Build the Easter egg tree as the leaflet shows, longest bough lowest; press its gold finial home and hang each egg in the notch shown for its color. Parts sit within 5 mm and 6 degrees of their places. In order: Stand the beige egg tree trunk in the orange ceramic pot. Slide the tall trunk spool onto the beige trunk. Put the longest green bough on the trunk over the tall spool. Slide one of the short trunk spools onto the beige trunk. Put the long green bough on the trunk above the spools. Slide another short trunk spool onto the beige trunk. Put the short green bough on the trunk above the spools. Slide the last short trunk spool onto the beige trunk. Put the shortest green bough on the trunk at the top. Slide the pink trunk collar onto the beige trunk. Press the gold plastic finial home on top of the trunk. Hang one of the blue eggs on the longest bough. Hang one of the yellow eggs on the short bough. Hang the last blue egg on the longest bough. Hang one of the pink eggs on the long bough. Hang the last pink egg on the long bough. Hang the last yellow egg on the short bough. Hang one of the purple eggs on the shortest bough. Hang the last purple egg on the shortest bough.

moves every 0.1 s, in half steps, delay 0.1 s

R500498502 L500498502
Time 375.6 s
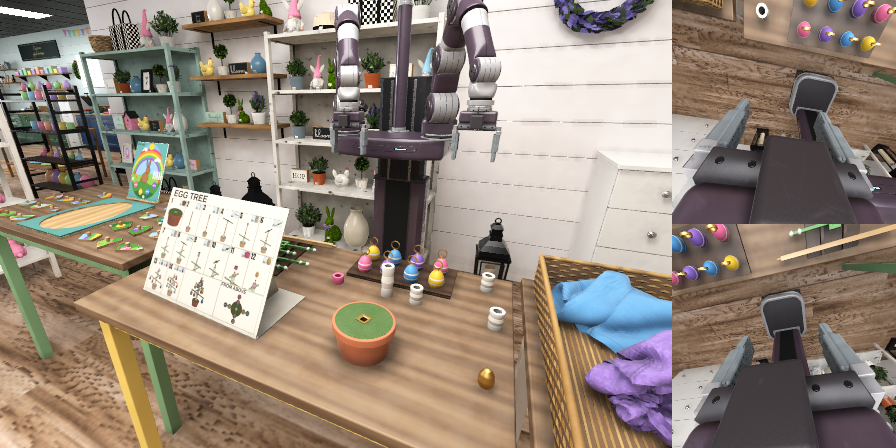C521 R507549528500600501410499544094e507442577 L596547486500600499410500544094e594442537

R494504502500496500500 L508488500496500502500
R484514504502490498497 L520474497492500508500
R474526505506482498500 L534458493486502514500
R464536505510474498486 L550442489480502517500
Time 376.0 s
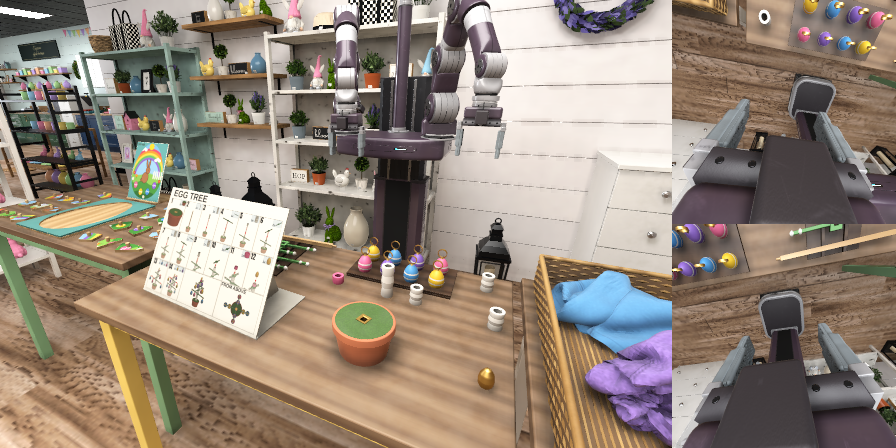C521 R504551529501600502408500539091e506443576 L599543485496600495410498544094e595441540

R456544505510468496500 L556434487473502521500
R452546505510466498487 L552436487471502521500
R450546505512466500500 L544450487471500519500
R450546505512466500487 L536462489471498519500
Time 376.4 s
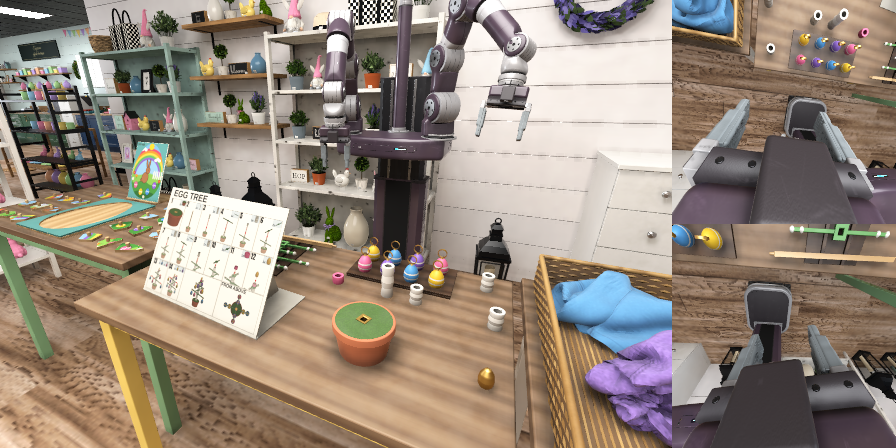C521 R495561529501599511401500515066e502448567 L611529482480595475412493546094e599438549

R450546505510468500500 L526476489472494517500
R450546507512468502489 L520486489470492515500
R450546507512466504500 L512492490468488513500
R448546505510466504500 L504496490468484509500
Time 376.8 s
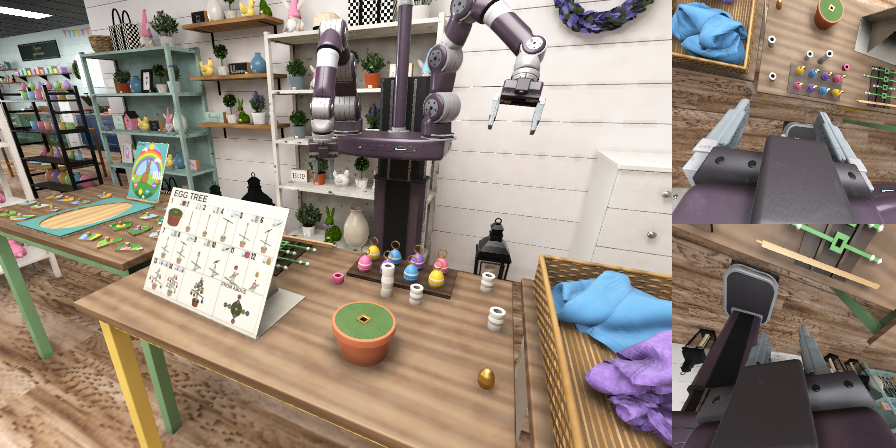C521 R484571530498598521401500490042e495456557 L617525479469583454411491544094e602438553

R448546505510466504500 L498496490472480505500
R448546505512466504500 L492492490474476503500e488496518
R448544503510466506500e488524482 L488484490480472501500e479488521
R448546503510466508500 L486476488486468498500e469490533
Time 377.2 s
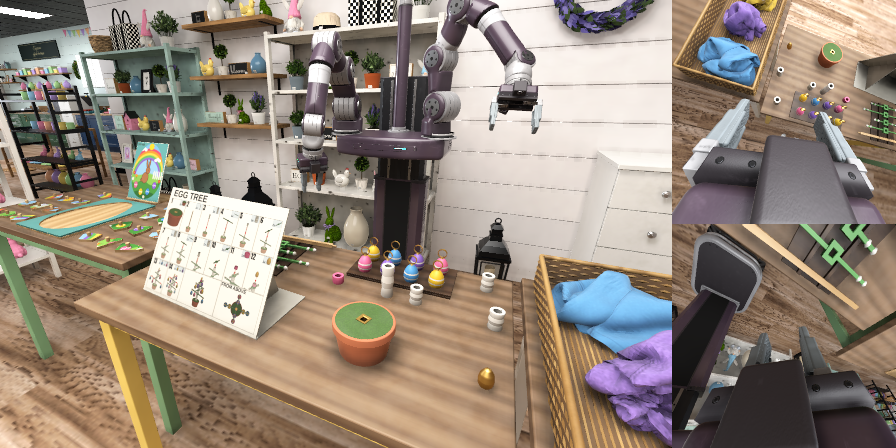C521 R473582531490595528407500464042e490466549 L616524476475570433405495530094e600438556

R446546503510466508500e492530488 L484470492492470496500e465490539
R446544501510466508500 L482468494496474496500
R446544501510466508500 L486470496498478496500
R446546501508466510500 L490478498500484498500
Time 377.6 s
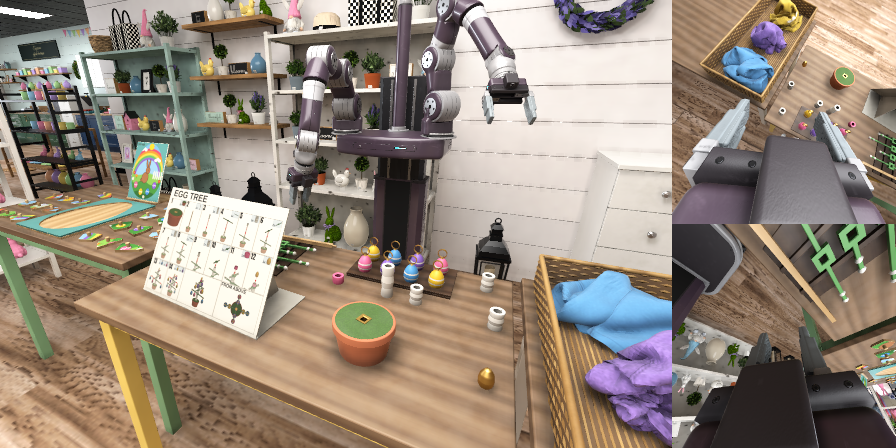C521 R461592531478592532419501441042e486476544 L612518474493567426400499508094e594436564

R448544501508466512500 L496486500
R448544499508466512500 L500492500500498500500
R448542497506466512500
R448542497506466512500
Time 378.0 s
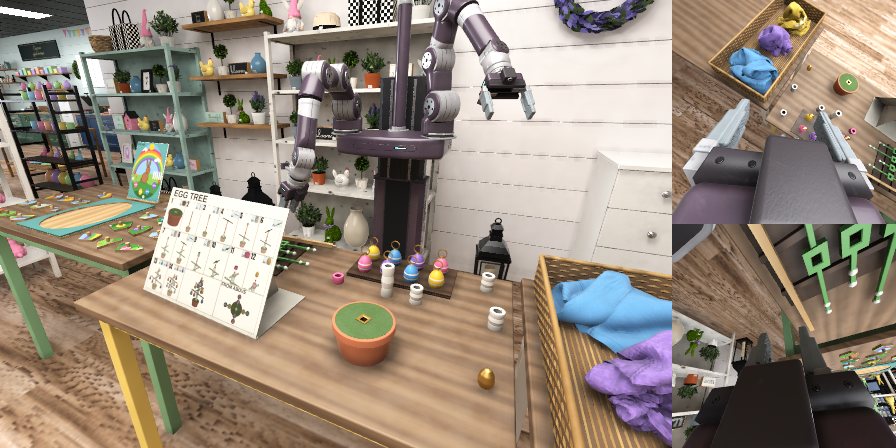C521 R449603531464588530436500423042e482488541 L612516473498567426400500503094e592435568

R450540497506468510500
R456534497504472510500
R468526497502478510500e490528496
R480516497500486506500
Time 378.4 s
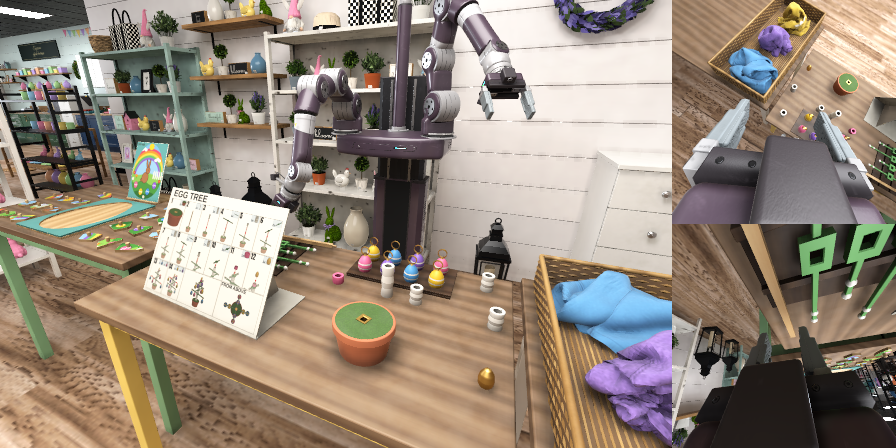C521 R439612530452584525455501411042e478498540 L612515473498567426400500503094e592435568

R488508498500492504500
hold
hold
hold
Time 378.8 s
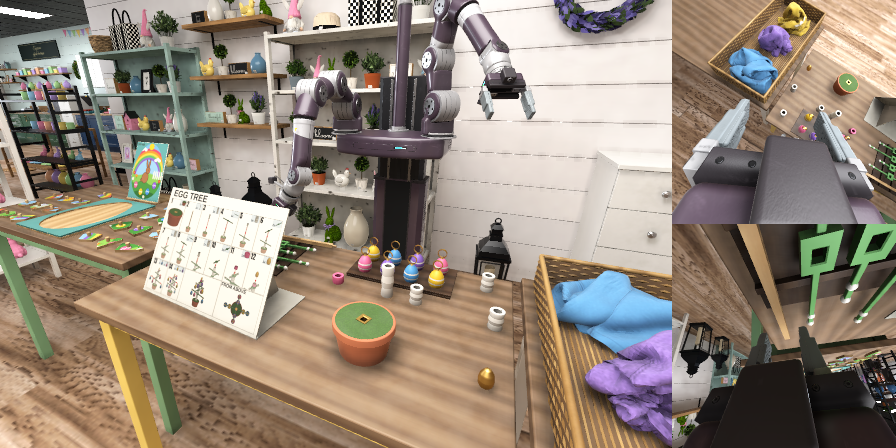C521 R437613530449583523459500409042e477501539 L612515473498567426400500503094e592435567

hold
R500498502
L500500504
hold
L502498504
R502496502
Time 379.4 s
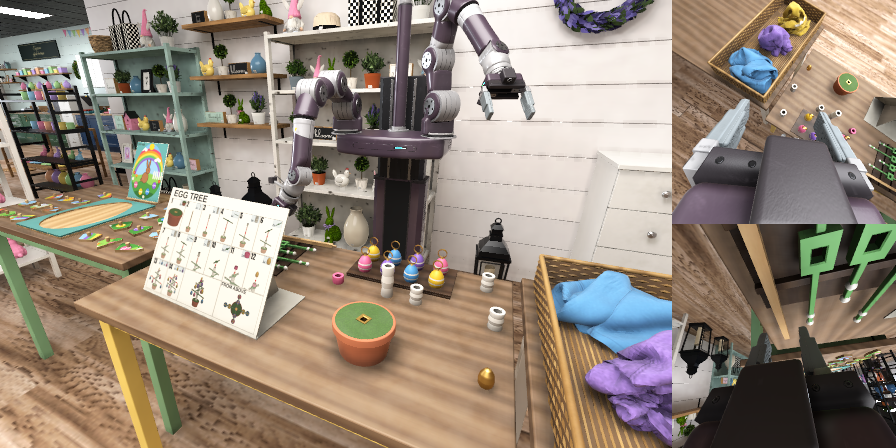C521 R437613530449583523460500409042e477501539 L612516474498567426400500503094e592435567

hold
R500498502
hold
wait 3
R494514508
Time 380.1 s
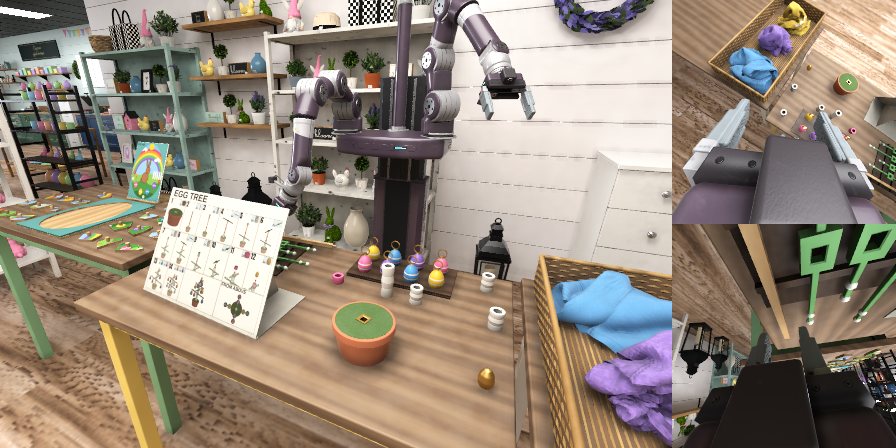C521 R437613530449583523460500409042e477500539 L612516474498567426400500503094e592435568

R486532512500498500500
R478542513
R474544515
R478536513
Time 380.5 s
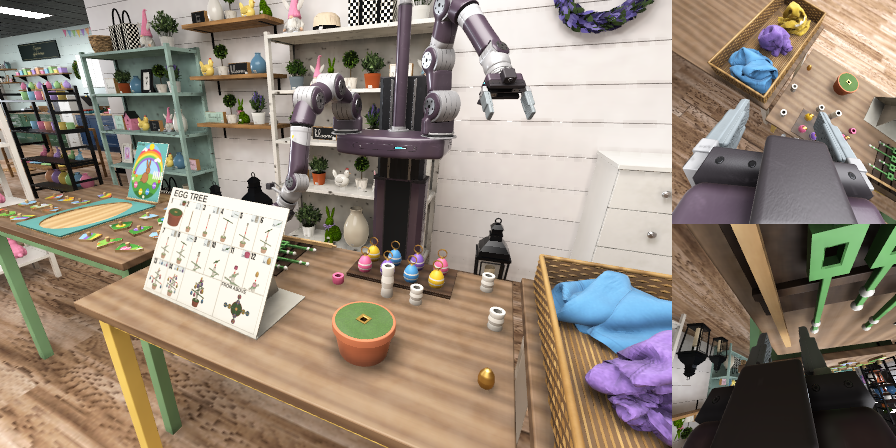C521 R433621532449583523460501408042e474506540 L612516474498567426400500503094e592435567

R484524510 L500498504
R490514506
R494506502
hold
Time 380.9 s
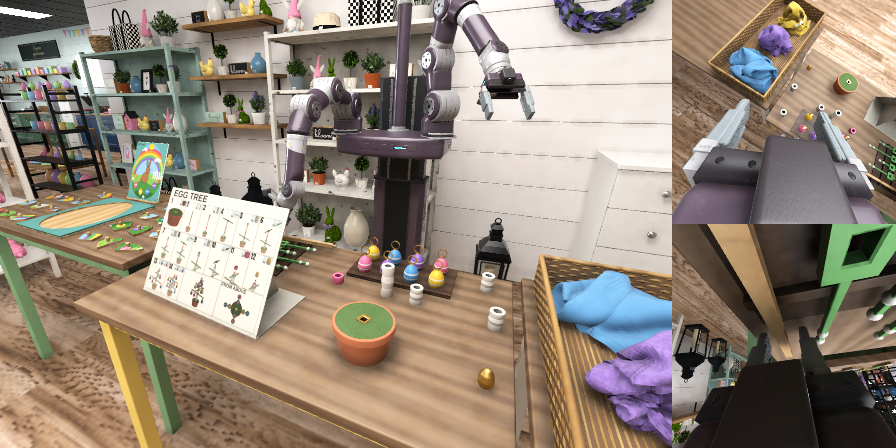C521 R430626534449583523460500408042e471513541 L612516474498567426400500503094e592435568

R500500502
R502498502498500500460
R502498502498500500460
R500498502500500500473
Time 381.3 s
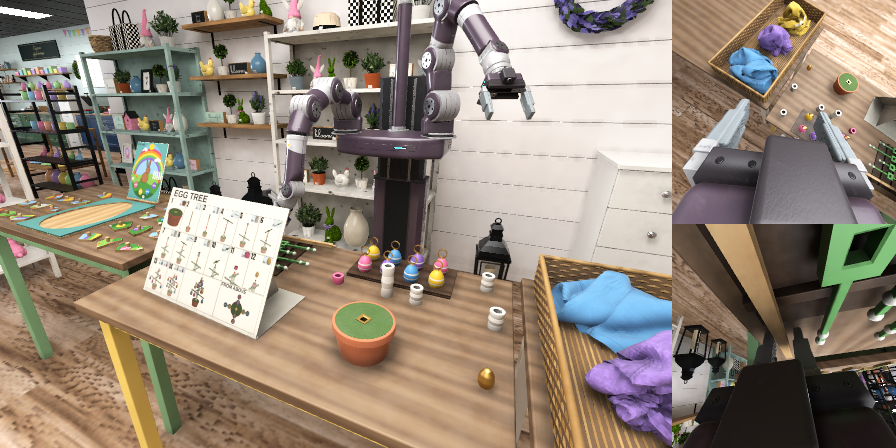C521 R430626534449583522460500408013e471513541 L612516474498567426400500503094e592435568

hold
R500496502
R500480502
R502458502
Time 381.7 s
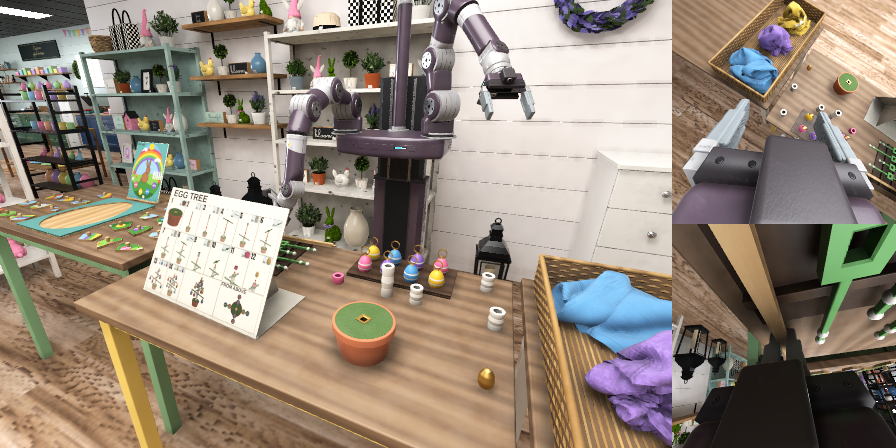C521 R430625534449583522460500408011e471513541 L612516474498567426400500503094e592435568

R510434498498502498500
R520422493498506494500
R532426487496512490500
R545438481494518486500
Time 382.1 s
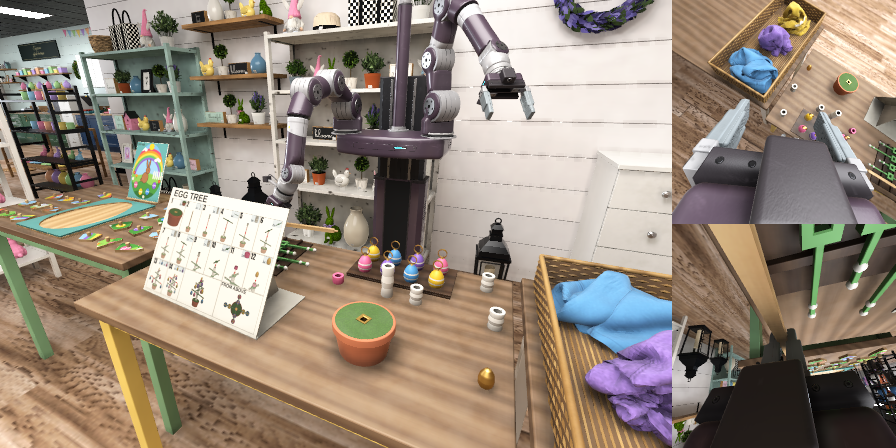C521 R432611532452585522458499409011e473500542 L612516474498567426400500503094e592435568

R555440475491522480500
R565436470489524476500
R569434468487526476500
R569434468485526478500
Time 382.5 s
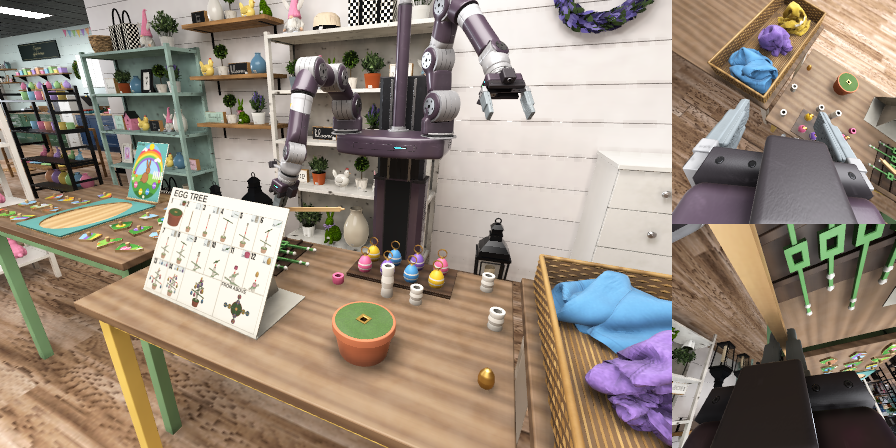C521 R445598526467592521444499417011e477484543 L611516474498567426400500503094e592435568

R569432466483526478500
R567432466483524478500
R567434464483524478500
R567434464483524480500
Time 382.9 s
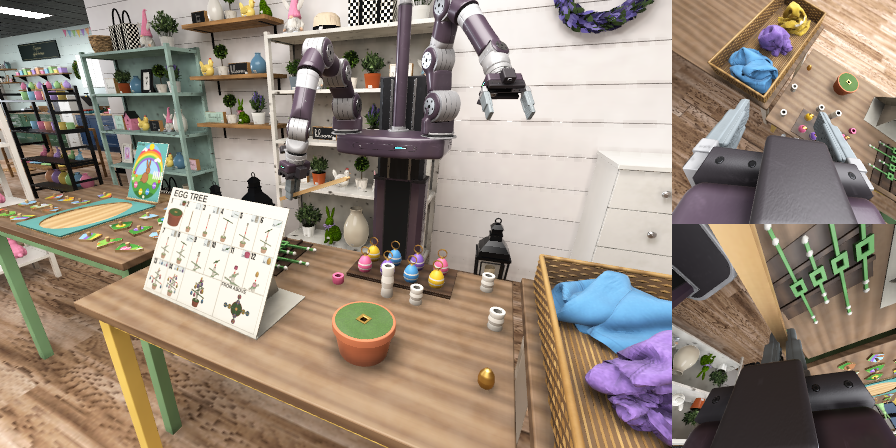C521 R459583518485598513429498430011e483471547 L612516474498567426400500503094e592435568

R567430464481526479500
R565430464478524481500
R563432464478524483500
R563432464478524483500
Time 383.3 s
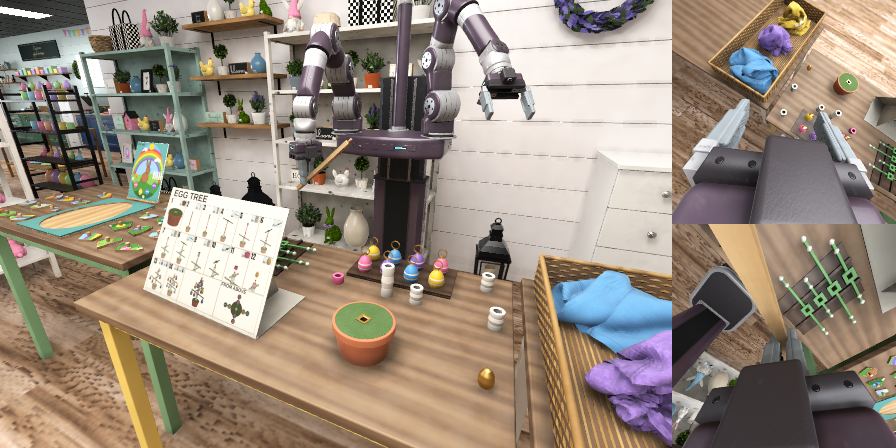C521 R474568510498600499417498445011e489460553 L612516474498567426400500503094e592435568

R555438465480520485500
R547448473482518488500
R533462481486514490500 L500498502
R520474487492508494500
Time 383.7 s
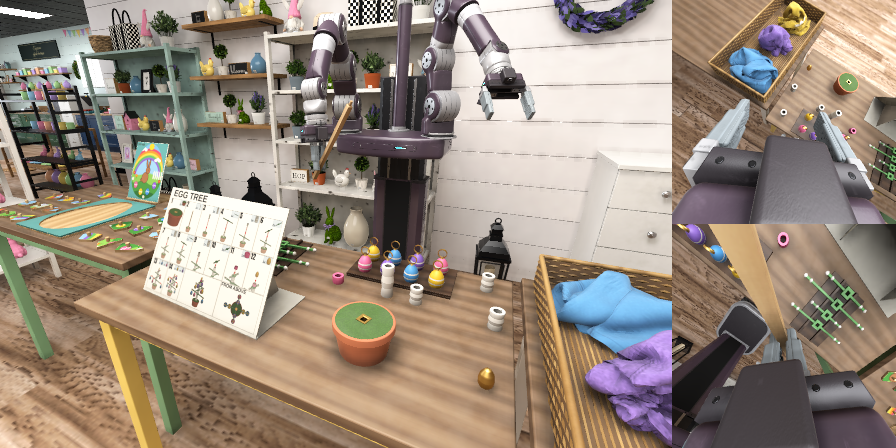C521 R485556503506599485409499458011e494452560 L612516474498567426400500503094e592435568

R510486494
hold
hold
R500498502498500500500
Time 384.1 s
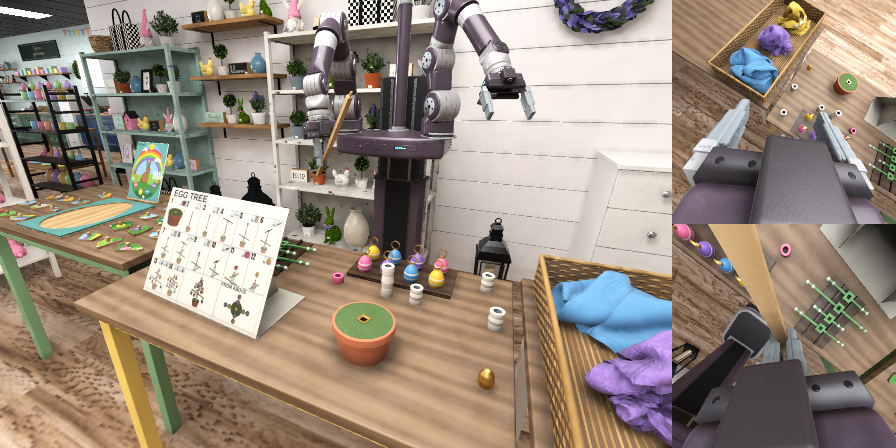C521 R486554502507598483408500460011e495450561 L612516474498567426400500503094e592435568

B504504496
B512510490
R502500496 B521517483
B529523477
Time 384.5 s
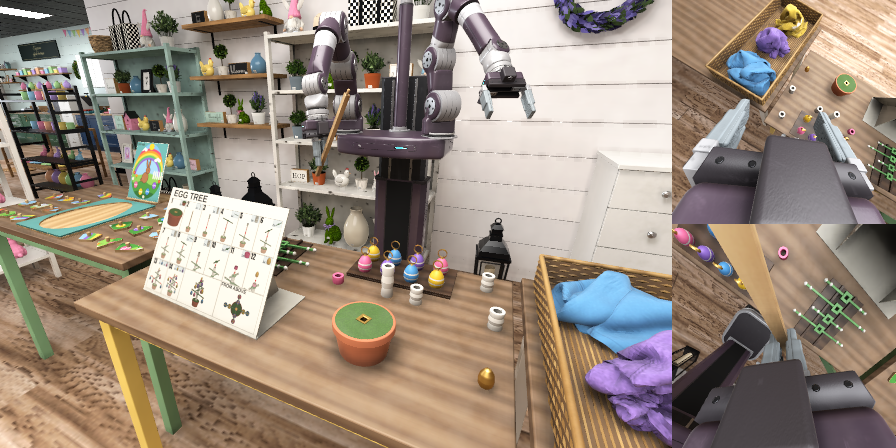C521 R485554500507598481407499462011e496450559 L610515470496566425400500505094e592435564

B536529471
B542533467
B547536463
B549538460
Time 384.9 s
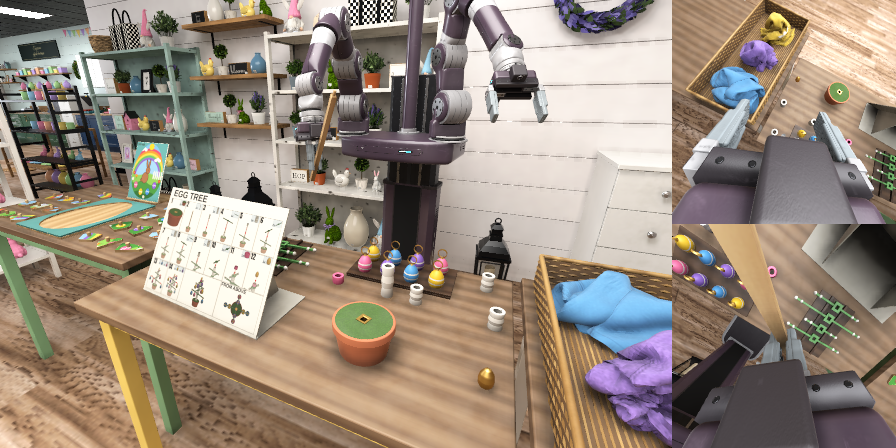C521 R481554485505598481404499471011e496450545 L602515443489567426401500514094e593435542

B551540459
B551540460
B548538461
B545535464
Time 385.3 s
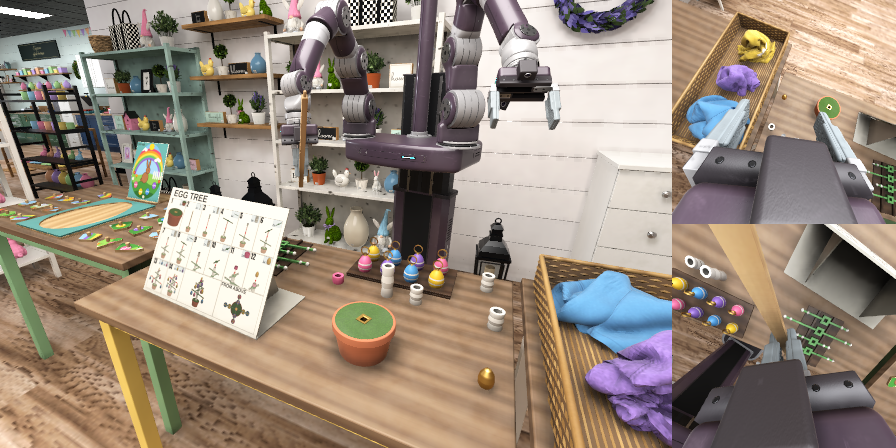C521 R472554467503598481401500483011e495450525 L587516409480567428404500527094e591435510

B541532467
B535527472
B527522478
B519516485
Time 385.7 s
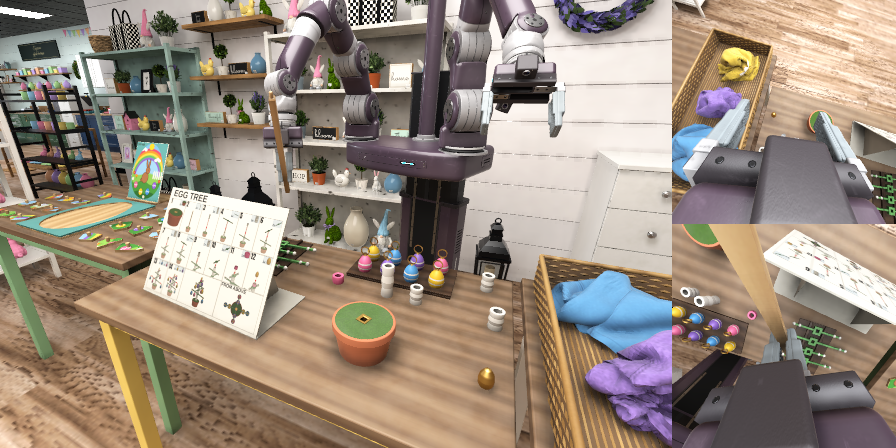C521 R464554454501598481400500493011e492450509 L573516386473567431407500536094e586435484

B510509491
hold
hold
hold
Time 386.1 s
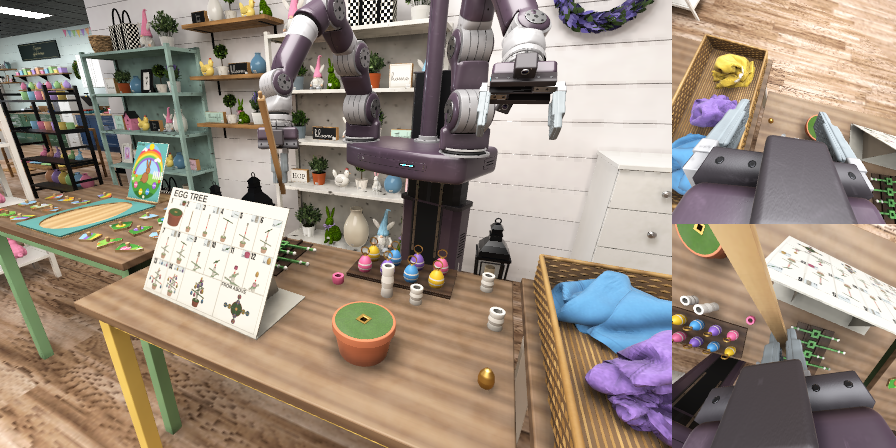C521 R462554452500598481400500495011e492450505 L569516381472567431407500538094e584435477

hold
hold
hold
hold
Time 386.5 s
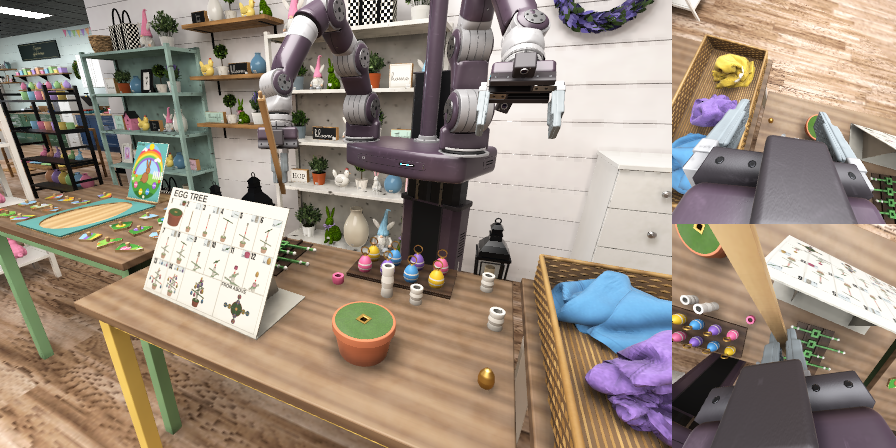C521 R462554452501598481400500495011e491450505 L569516381472567431407500538094e584435476

hold
R512504494494504500500
R527514481488508498500
R543522465482514498500
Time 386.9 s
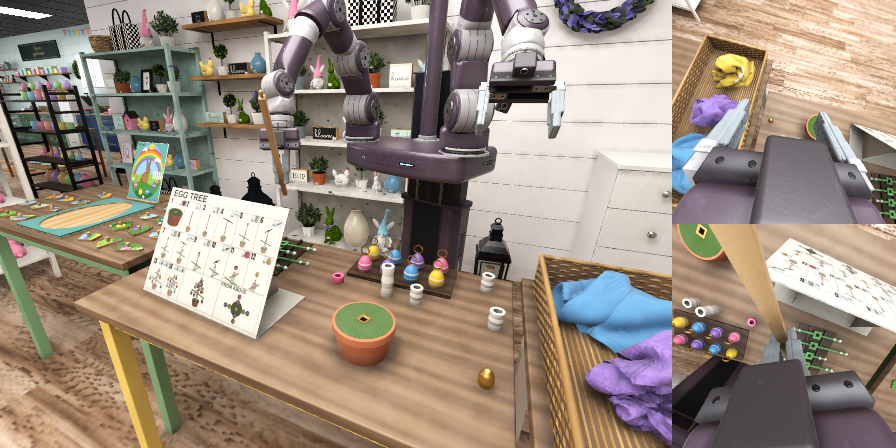C521 R464555450500598478400500497011e492450504 L569516382472567431407500538094e584435476

R557528452476520497500
R564530444476524497500
R566530440476526501500
R564528438478528503500
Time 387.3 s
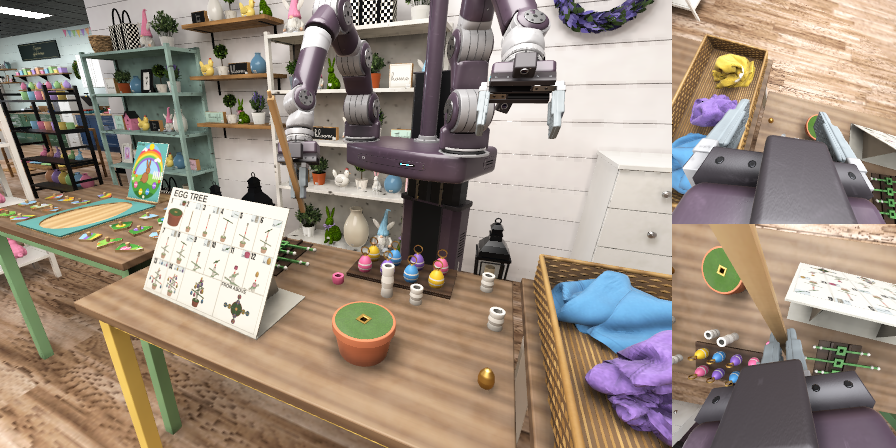C521 R476562439497593463401502513011e496453500 L569516382472567431407500538094e584435477

R560528436480528505500
R558530436480528507500
R554532435480528507500
R550534439480526509500
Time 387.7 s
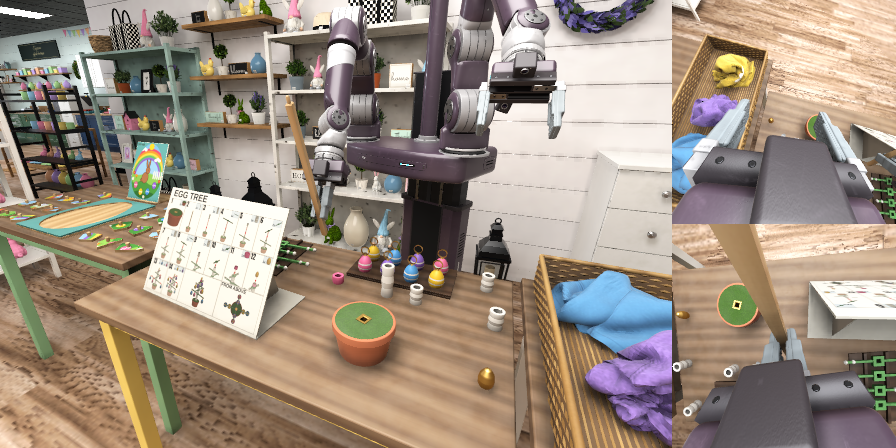C521 R489570424482586453406500535011e506462492 L569516382472567431407500538094e584435477

R548538443478524511500
R543542447476524511500
R541542451474522513500
R541542455474520515500
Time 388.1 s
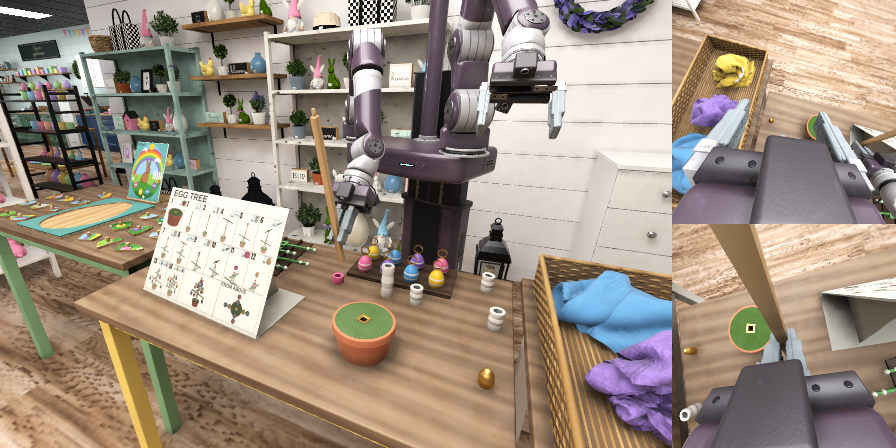C521 R498579412466576445415499552011e517475483 L570516381472567431407500538094e584435477

R541542459476520515500
R535538465478518513500
R529532473482514512500
R520522483486508510500
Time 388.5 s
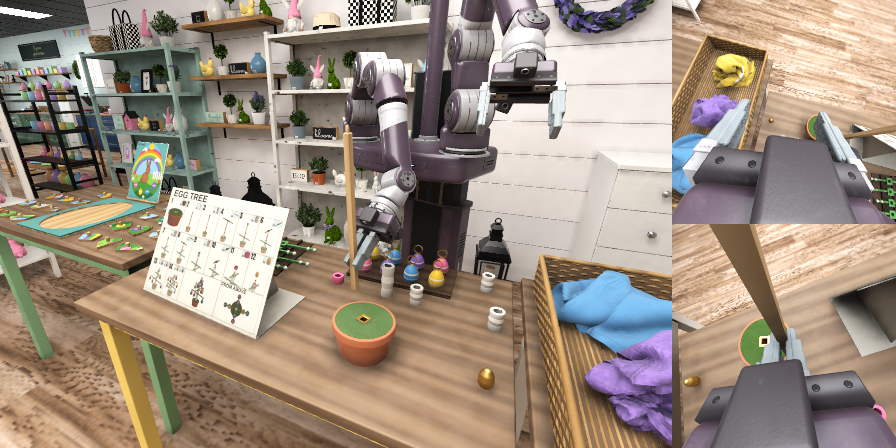C521 R506589402449561440423500564011e529493476 L570516381472567431407500538094e584435477

R514512490490506506500
R508504496
hold
hold
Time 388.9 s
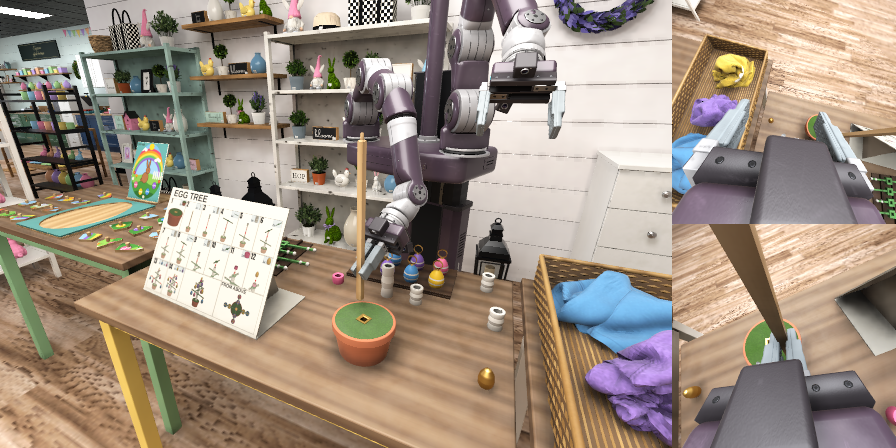C521 R508591400445556438426500567011e533501474 L569516382472567431407500538094e584435477

hold
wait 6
R500500484
R503502464
R505502454
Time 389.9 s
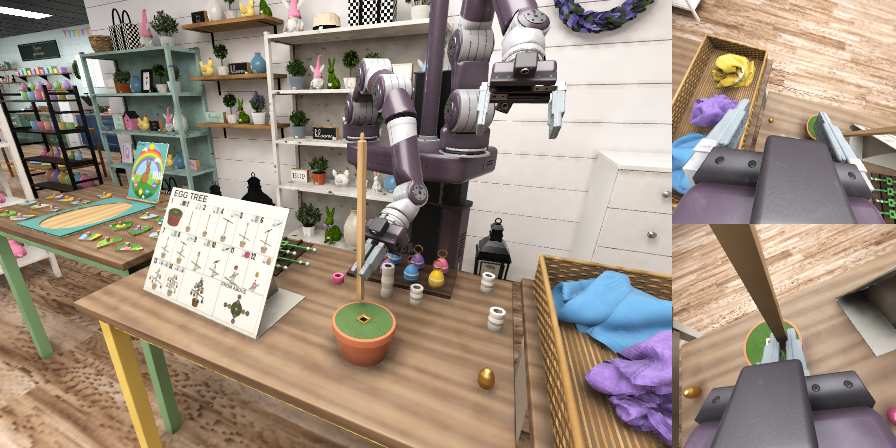C521 R508591398445556438426500567011e533502473 L570516382472567431407500538094e584435477

R505502454
R505508466
R503514480
R502518492
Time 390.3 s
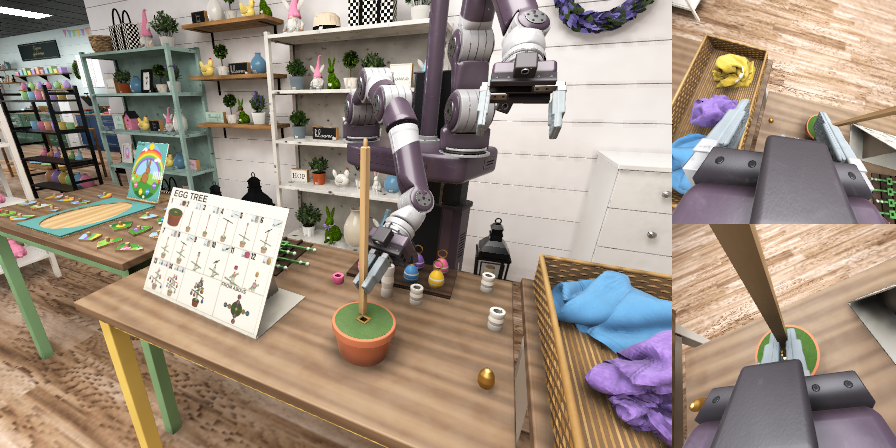C521 R509593389444556439426500567011e533509470 L570516381472567431407500538094e584435477

R502518498
R500512502
hold
R500498504
